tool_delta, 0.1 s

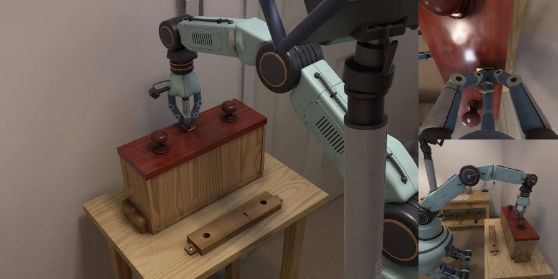R -70 722 1120, 4 100 -2, -12 3 99, 0, tips 0 -10 146, 6 3 146, -8 3 146. Base. Camera 1673, -1 58 82, 100 1 0

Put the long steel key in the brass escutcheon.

R500500501500500500499t500500500i499500499m501499499
